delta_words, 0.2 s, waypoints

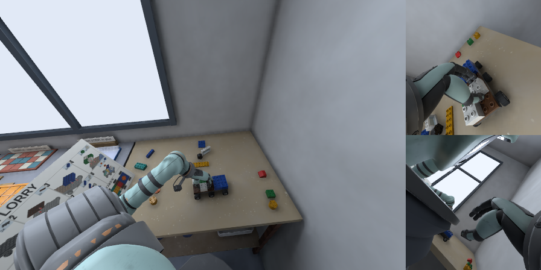R 183 467 -27, -44 50 75, -25 -87 43, 35, tips 13 16 104, 18 63 106, 4 64 105. L -28 569 337, 2 100 0, -99 2 -16, 25, tips 12 -20 104, 21 -58 105, 6 -59 104. Base. Head 40 35. Camera 623, -3 62 78, 100 5 0

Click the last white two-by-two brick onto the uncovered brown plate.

R away 1 tipaway 0 close 1t500500500i500500500 L left 1 down 12 near 1 tipaway 0 close 15t503472490i498516495m499513495 B500500500
